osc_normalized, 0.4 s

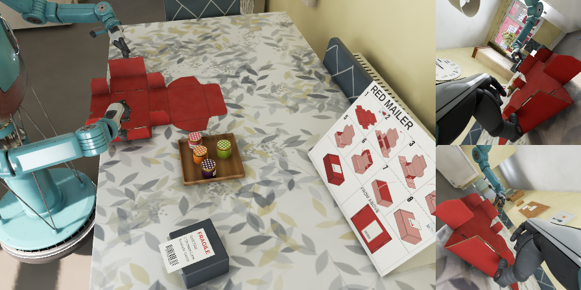R 488 -193 96, 33 44 -83, 17 84 51, 29, tips 16 16 107, 16 77 108, 6 44 74. L 485 183 97, 33 -44 -83, -17 84 -51, 29, tips 17 -16 107, 16 -77 108, 6 -44 75. Base. Camera 636 -1051 831, 11 69 -71, 99 -17 -1

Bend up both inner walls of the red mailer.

[0.002, 0.347, 0.132, -0.218, 0.083, -0.045, 0.39, 0.000, 0.000, 0.000, 0.000, 0.000, 0.000, 0.000, 0.000, 0.000, 0.003, -0.350, 0.130, 0.215, 0.078, 0.037, 0.38, 0.000, 0.007, 0.005, 0.000, 0.000, 0.000, 0.000, 0.000, 0.000, 0.000, 0.000, 0.000]
